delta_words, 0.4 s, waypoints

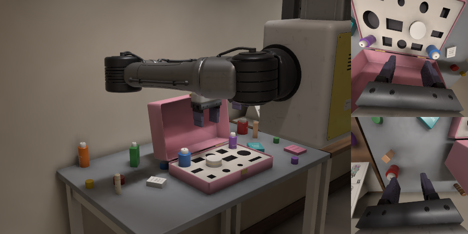R 264 427 1548, 0 100 0, -66 0 -75, 49. L 101 403 1261, 2 100 -2, -77 0 -64, 60. Base. Camera 580, 0 29 96, 100 1 0

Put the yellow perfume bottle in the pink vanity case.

R right 0 L left 30 up 109 away 72 tipnear 2 tipright 1 close 4 B500500500
